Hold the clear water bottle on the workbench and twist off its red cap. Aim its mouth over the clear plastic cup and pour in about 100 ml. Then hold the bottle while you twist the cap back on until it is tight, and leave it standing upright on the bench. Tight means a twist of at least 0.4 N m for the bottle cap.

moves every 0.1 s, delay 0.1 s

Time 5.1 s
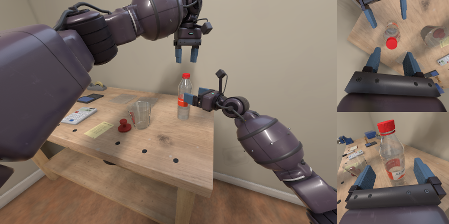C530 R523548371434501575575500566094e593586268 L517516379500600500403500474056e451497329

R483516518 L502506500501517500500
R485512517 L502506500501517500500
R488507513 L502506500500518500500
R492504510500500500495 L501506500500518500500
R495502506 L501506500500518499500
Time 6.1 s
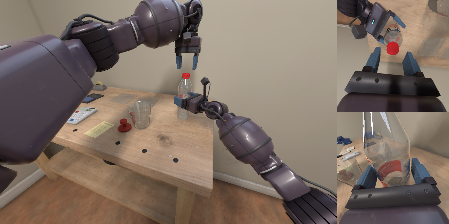C530 R514555381433499575575501567079e583585274 L518523379500600500410500543056e450502331

R500500500500500500495 L500506500501516500500
L500505500500514500500
R501500500500500500495 L500503500500510500500
L499502500500506500500
R500500500500500500495 L500501500500503500500
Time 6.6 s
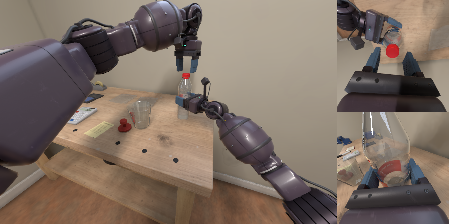C530 R515555381433499575575501567069e583585274 L518525379499600500422499563056e450504331

hold
R500500500500500500495
R500500500
R500500500500500500495
hold
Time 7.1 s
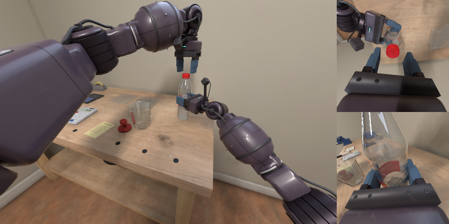C530 R515555381433499575575500567059e583585274 L518525379499600500422499563056e450504331

R500500500500500500495 L500500500500500500496
L500502500
R500500500500500500495 L500505499500500499500
L499509499
R500500500500500500495 L499511499
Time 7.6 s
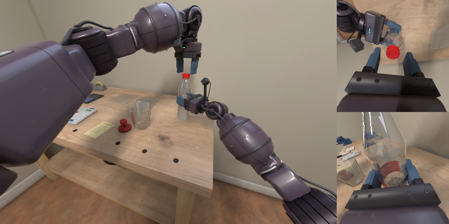C530 R515555381433499575575500567056e583585274 L518528379500600500422500563056e448505332

R500500500500500500504 L500510499
L501506500
L500503500
hold
hold
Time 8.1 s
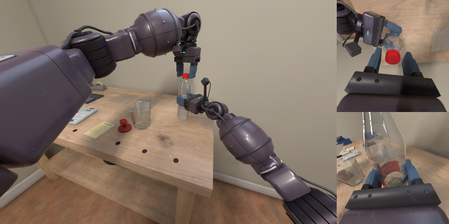C530 R515555381433499575575500567055e583585274 L518531379500600500422500563052e447507332

L500500500500500500460
L500500500500500500460
L500500500500500500462
hold
L500500500500499500500
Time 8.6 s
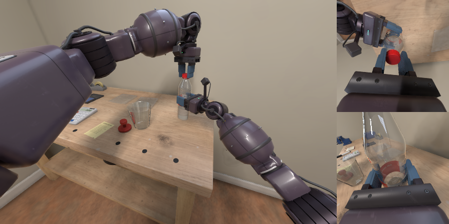C530 R514555381433499575575500567055e583585274 L518531378500600500423500563031e447507332

L500500500500493500500
L500500500500485501500
L500500501499473501500
L500500501499464501500e501496499
L500500501500455501500
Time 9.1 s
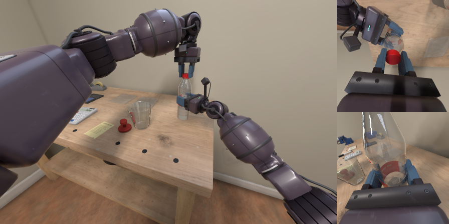C530 R514555381432500573573501568055e583584274 L518531378500600500406500534031e447506332

L500500500499448501500
L500500500499446502500
L500500500499446502500
L500500500498446502500
L499500500498447501500
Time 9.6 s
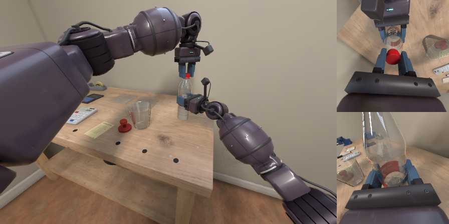C530 R515555381433500575575501567055e583585274 L518531379500600502420501440031e447505332

L500500499498447501500e501494498
R500500500 L500500499497446501500
L501499499497446501500
L500499499497446501500
L501499499497447500500
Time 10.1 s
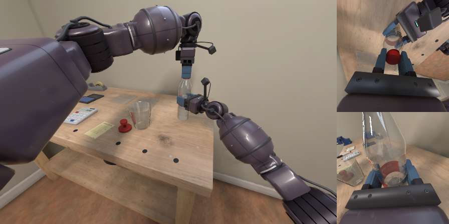C530 R515555381433500575575502567055e583585274 L518531379499600503508503400031e447502331

L501499499497447500500
L501499499496446500500
L501499499497446499500
L501499499497446499500e500495499
L501499499497447499500
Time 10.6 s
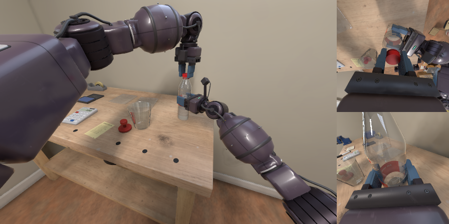C530 R515555381433501575575501567055e583585274 L518530379498600502589503454031e448500330

L502499499497447499500
L502499499498446499500
L501499500498446499500
L501499500499447499500
L501499500499447499500
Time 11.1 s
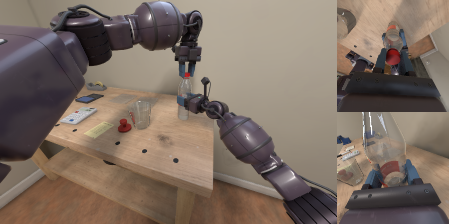C530 R515555381433501575575501567055e583585274 L517530378498600500591502541031e448498330

L501499500499446499500
L501499500499446499500e499493497
L501499500499447499500
L500499500499454501500
L500500501499464501500
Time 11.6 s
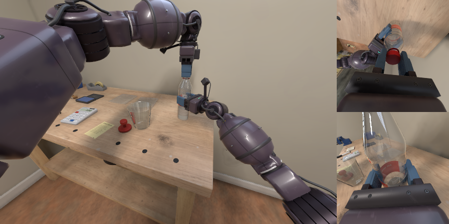C530 R515555381434499575575501566055e583585274 L518530379500600499508501600031e448495329

L501499501500479501500
L500497500
hold
L500499500
hold
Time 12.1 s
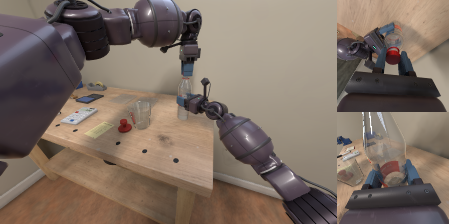C530 R514555381433499575575500567055e583585274 L518529379500600500490500599031e448494328

hold
L500497500
L500493500
L499487501501500499500
L498483503503501498500
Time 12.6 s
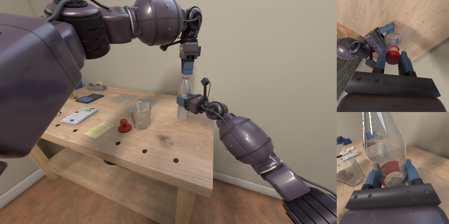C530 R515555381433499575575500567055e583585274 L518526379500600500490500600031e449493328

L496480508507502497500
R500499500 L495481513511502496500
R499495500501501499500 L493483516513503495500
R498490500502501497500 L492485518515504494500
R496483500504501494500 L491485520517504493500
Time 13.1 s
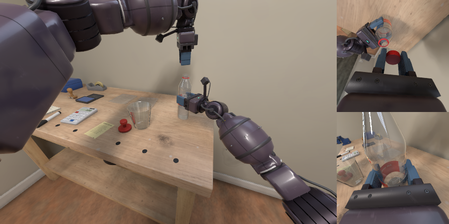C530 R514554381434500575575499566055e583585274 L515517385508598517494484598031e445489326

R494479501507501491500 L491486520517504493500
R490481501509501489500 L491486520516504493500
R489486501510502488500 L491486520516504493500
R487492501510502487500 L491485519517504493500
R486495501510502486500 L491485518517504493500
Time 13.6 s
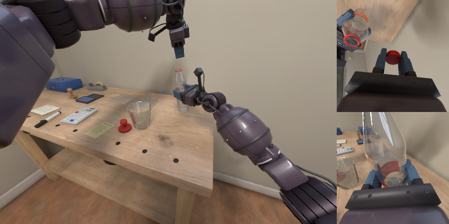C530 R509545382437501577574472561055e581579278 L510508397524585547498452588031e430488325

R486498501510502486500 L492486517515503493500
R486498501511502486500 L493488515512503494500e486500498
R486498502511502486500 L495492511509502496500
R486498501511502486500 L497495506506501498500
R486498501511502486500 L498496503
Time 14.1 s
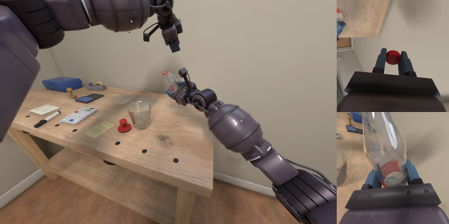C530 R501544382440502580565442549055e577577281 L507502403534571562497435576031e423488324

R486498501511502486500
R486498501510502486500
R486498501510502487500
R487498501510502488500
R489498501508502489500
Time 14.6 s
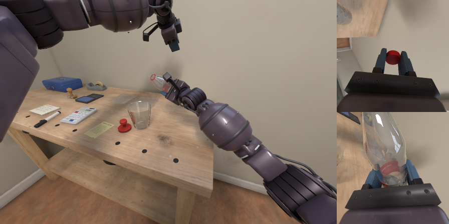C530 R494543383444500583550421535055e573575283 L507502403534571562497435576031e423488324

R493499501506501492500
R496499500504500495500
R498500500
hold
hold
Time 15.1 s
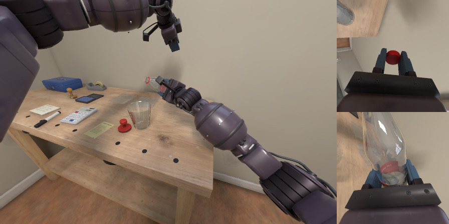C530 R491543383445500583542414527055e570574284 L507502403534571562497435576031e423488324

hold
hold
hold
hold
R500500499502501497500
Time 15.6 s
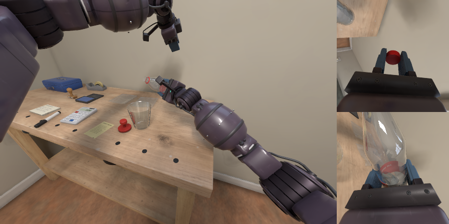C530 R491543383445500583542414528055e570574284 L507502403534571562497435576031e423488324

R500500499504501494500
R500499500506500491500
R500499501508499488500
R500499500509500485500
R500500500510500484500e503496501
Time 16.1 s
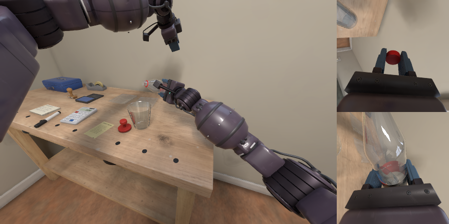C530 R491543383445500584528406518055e572572284 L507502403534571562497435576031e423488324

R500499500510500485500e499500499
R500499500509500486500e499500500
R500496499508500487500e500499501
R500495499508500488500e500498501
R500494500507500489500e502494502
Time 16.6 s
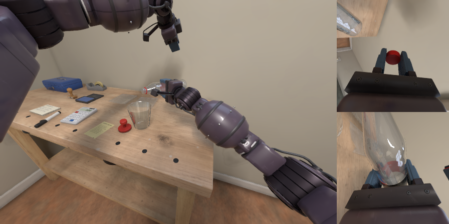C530 R491542383446500584500400500055e573571285 L507502404534571562497435576031e423488324

R500493500506500490500e503491503
R500495500504500493500e503493502
R500497500503500497500e502496501
hold
hold
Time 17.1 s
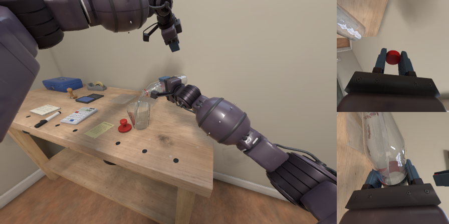C530 R491540383446499584489401492055e574568286 L507502404534571562497435576031e423488324

hold
hold
hold
hold
hold
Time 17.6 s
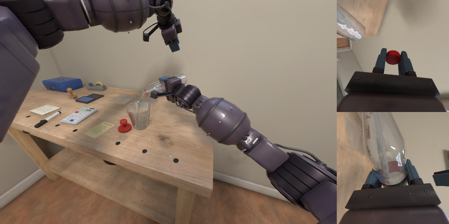C530 R491540383446499584489401492055e574568286 L507502404534571562497435576031e423488324

hold
hold
hold
hold
hold
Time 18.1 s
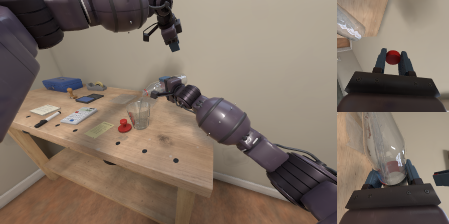C530 R491540383446500584489401492055e574568286 L507502404534571562497435576031e423488324

hold
hold
R500500500500500500504
hold
hold
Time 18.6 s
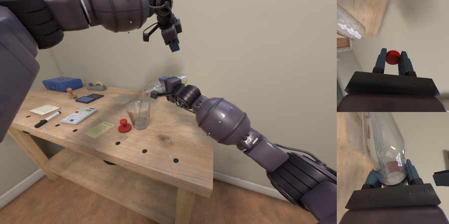C530 R491540383446500584489401492055e574568286 L507502404534571562497435576031e423488324

hold
hold
hold
hold
R500500500499500501500
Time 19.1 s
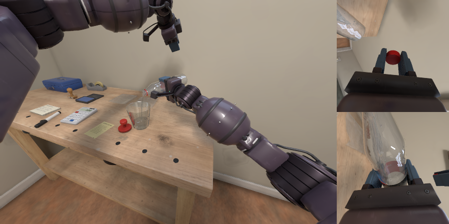C530 R491540383446500584489401492055e574568286 L507502404534571562497435576031e423488324

R500502500497500503500
R500504500496500507500
R500505500494500511500
R500506500491500513500
R500505500490500514500
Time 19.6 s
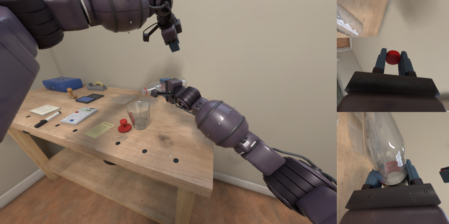C530 R491542383446500584502400501055e572571285 L507502404534571562497435576031e423488324

R499503500490500515500
R500501500491500515500
R500501499491500515500
R500500500491500514500
R499500500491500513500
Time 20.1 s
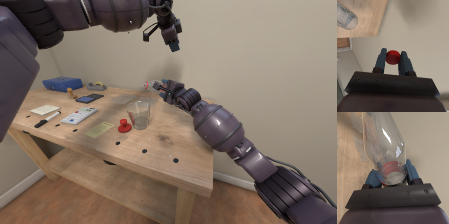C530 R491543383445500584529406519055e568577283 L507502404534571562497435576031e423488324

R500499500493501510500
R499499499496501507500
R500500500498500503500
hold
R500499500500500500500
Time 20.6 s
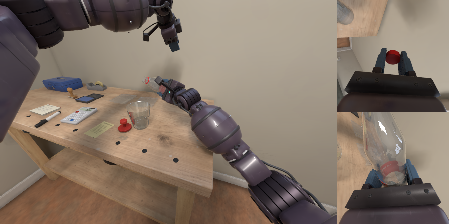C530 R491543383445500584542413527055e564580282 L507502404534571562497435576031e423488324

hold
hold
hold
hold
R500500500
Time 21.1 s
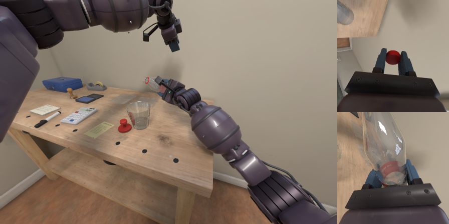C530 R491543383446500584542413527055e563581282 L507502404534571562497435576031e423488324

hold
hold
hold
hold
hold
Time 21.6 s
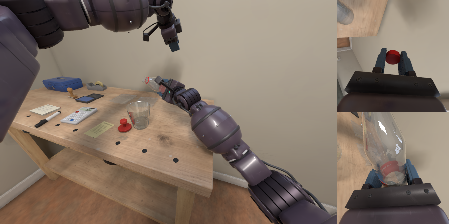C530 R491543383446500584542413527055e564581282 L507502404534571562497435576031e423488324

hold
hold
hold
hold
hold
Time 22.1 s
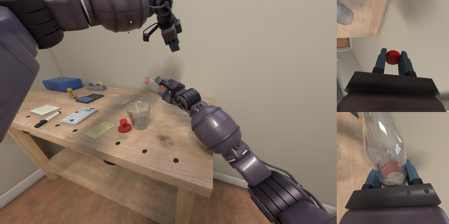C530 R491543383446500584542413527055e564581282 L507502404534571562497435576031e423488324

hold
hold
hold
hold
hold
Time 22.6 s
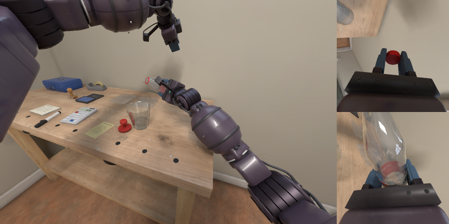C530 R491543383446500584542413527055e564581282 L507502404534571562497435576031e423488324

hold
hold
hold
hold
hold
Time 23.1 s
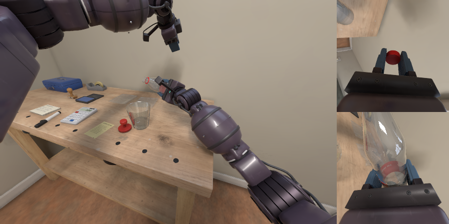C530 R491543383446500584542413527055e564581282 L507502404534571562497435576031e423488324

hold
hold
hold
hold
hold
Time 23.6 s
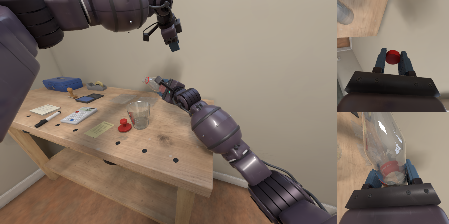C530 R491543383446500584542413527055e564581282 L507502404534571562497435576031e423488324

hold
hold
hold
hold
hold
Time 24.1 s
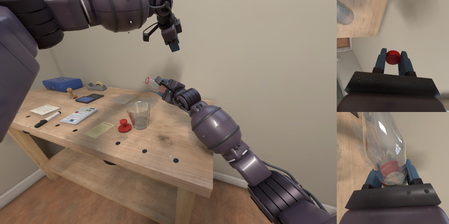C530 R491543383446500584542413527055e564581282 L507502404534571562497435576031e423488324

hold
hold
hold
hold
hold
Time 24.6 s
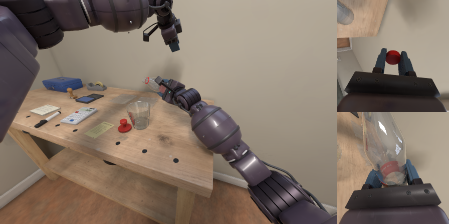C530 R491543383446500584542413527055e564581282 L507502404534571562497435576031e423488324

hold
hold
hold
hold
hold
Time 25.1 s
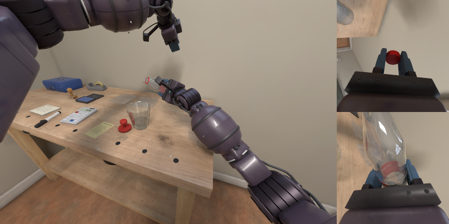C530 R491543383446500584542413527055e564581282 L507502404534571562497435576031e423488324

hold
hold
hold
hold
hold
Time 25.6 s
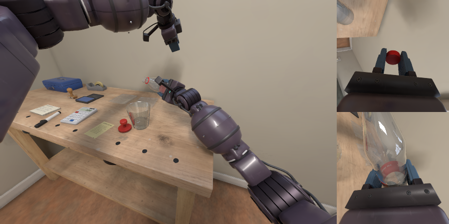C530 R491543383446500584542413527055e564581282 L507502404534571562497435576031e423488324

hold
hold
hold
hold
hold
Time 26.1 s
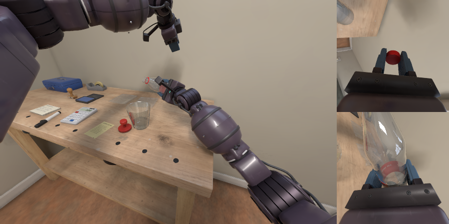C530 R491543383446500584542413527055e564581282 L507502404534571562497435576031e423488324

hold
hold
hold
hold
hold
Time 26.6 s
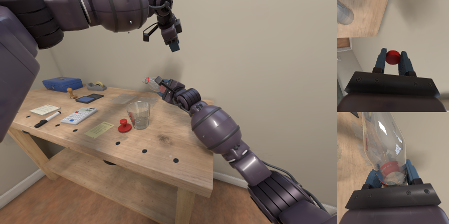C530 R491543383446500584542413527055e564581282 L507502404534571562497435576031e423488324

hold
hold
hold
hold
hold
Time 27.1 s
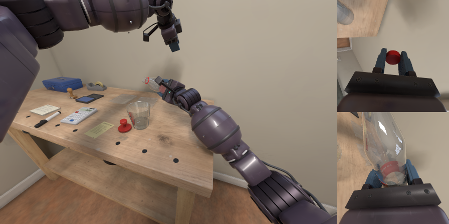C530 R491543383446500584542413527055e564581282 L507502404534571562497435576031e423488324

hold
hold
hold
hold
hold
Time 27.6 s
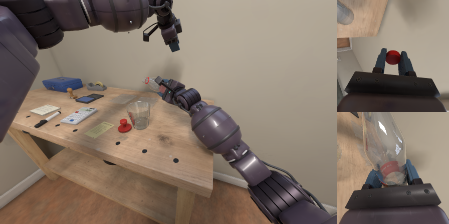C530 R491543383446500584542413527055e564581282 L507502404534571562497435576031e423488324

hold
hold
hold
hold
hold
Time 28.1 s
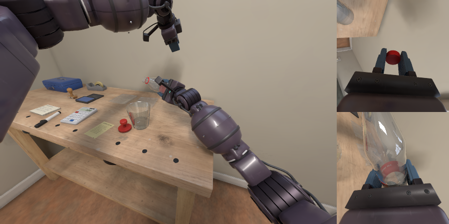C530 R491543383446500584542413527055e564581282 L507502404534571562497435576031e423488324

hold
hold
hold
hold
hold
